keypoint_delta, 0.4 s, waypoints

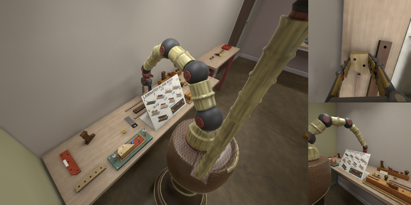R -54 876 1039, -1 100 1, 84 1 -55, 53. Base. Camera 914, 1 69 72, 100 -2 0

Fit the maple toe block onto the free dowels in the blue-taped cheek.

R471373446508500495491500502 B500500500
